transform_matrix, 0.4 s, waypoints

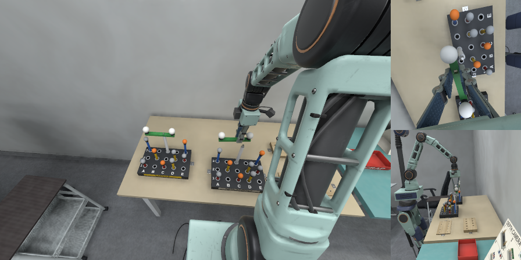R 454 -33 223, -1 0 -100, -100 -7 1, 17. Base. Camera -1 140 757, 67 5 -74, 7 -100 0
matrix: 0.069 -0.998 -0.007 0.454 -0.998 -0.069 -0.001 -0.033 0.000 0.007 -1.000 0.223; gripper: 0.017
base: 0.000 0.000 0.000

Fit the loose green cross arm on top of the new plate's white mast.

matrix: 0.052 -0.999 -0.005 0.443 -0.999 -0.052 0.001 -0.044 -0.001 0.005 -1.000 0.223; gripper: 0.000
base: 0.000 -0.001 0.000
